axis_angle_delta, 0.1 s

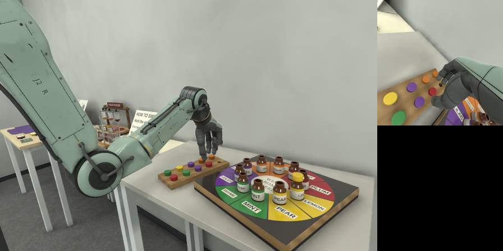R 520 332 77, -1 -1 -100, 66 75 -1, 48, tips 19 23 149, 31 90 150, 8 90 150, -14 49 80. Base. Camera 307 -401 384, 19 95 -24, 97 -22 -8

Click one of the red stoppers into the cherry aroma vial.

position: -0.1 0.2 -1.4; rotation: 0.33 -0.62 0.71 0.7; gripper: 4.8; thumb: 0.0 0.0 0.0; middle: 0.0 0.0 0.0; ring: 0.0 0.0 -0.1
base: 0.0 0.0 0.0
